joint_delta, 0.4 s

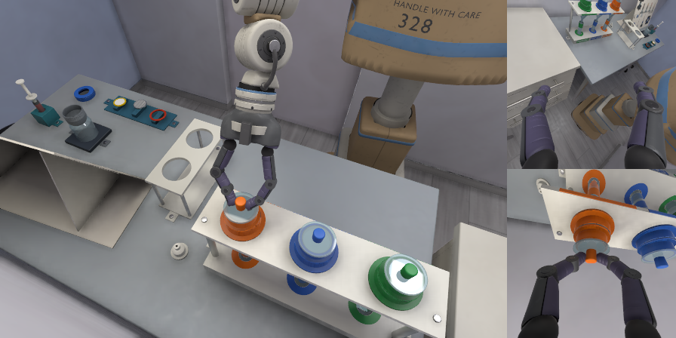R joints 108 34 -99 67 -67 -6 32, 624 -330 264, 58 1 -81, -2 100 0, 13, tips 0 -16 146, 0 14 146. L joints 40 135 -42 131 -7 51 -152, 273 338 358, 40 -68 -61, -63 -69 36, 126, tips 0 75 146, 0 -74 147. Torso joints 641. Base. Camera 859 -237 688, -57 -17 -80, -27 96 -2

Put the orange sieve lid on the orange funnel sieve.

R496504500506504497501487t500500500i500499500 B500500500
